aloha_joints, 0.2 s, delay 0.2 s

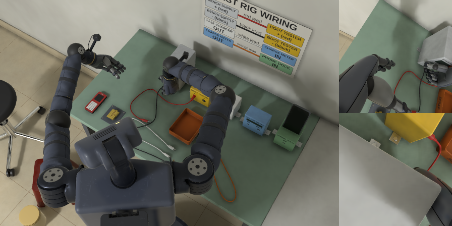R joints 85 27 -105 66 -84 65 -6, 664 -145 33, 49 51 -71, -52 -48 -70, 11, tips 17 29 106, 18 65 107, 7 44 73, -10 41 63, -22 40 56. L joints 67 10 -35 43 73 -85 38, 668 43 152, -50 -69 -52, -80 14 58, 96, tips 15 12 123, 21 -106 124, 4 -106 125, -13 -107 122, -28 -104 102. Torso joints 690. Base. Camera -406 -136 1569, 51 -1 -86, -8 -100 -3
[1.166, 0.179, -0.612, 0.757, 1.277, -1.485, 0.672, 1.00, 0.015, 0.012, 0.123, 0.021, -0.106, 0.124, 0.004, -0.106, 0.125, -0.013, -0.107, 0.122, -0.028, -0.104, 0.102, 1.482, 0.463, -1.830, 1.147, -1.473, 1.136, -0.105, 0.11, 0.017, 0.029, 0.106, 0.018, 0.065, 0.107, 0.007, 0.044, 0.073, -0.010, 0.041, 0.063, -0.022, 0.040, 0.056, 0.690, 0.000, 0.000, 0.000]

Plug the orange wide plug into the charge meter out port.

[1.166, 0.179, -0.612, 0.758, 1.276, -1.485, 0.673, 1.00, 0.015, 0.012, 0.123, 0.021, -0.106, 0.124, 0.004, -0.106, 0.125, -0.013, -0.107, 0.122, -0.028, -0.104, 0.102, 1.490, 0.477, -1.830, 1.169, -1.474, 1.139, -0.098, 0.11, 0.017, 0.028, 0.107, 0.018, 0.065, 0.107, 0.007, 0.044, 0.073, -0.010, 0.041, 0.066, -0.022, 0.040, 0.059, 0.690, 0.000, 0.000, 0.000]
